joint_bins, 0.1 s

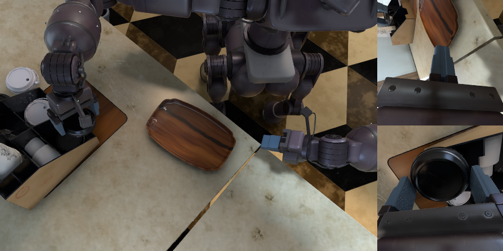R joints -12 74 70 102 -94 91 -43, 524 -674 921, 26 -3 -97, 60 -77 19, 92. L joints 106 41 -64 107 107 -43 52, 593 -157 860, -34 -82 -46, 16 44 -89, 0. Torso joints 50. Camera 901 -450 1760, -38 8 -92, 6 100 6

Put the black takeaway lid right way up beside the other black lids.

129 128 123 121 127 123 115 146 128 128 128 128 128 128 128 0 128
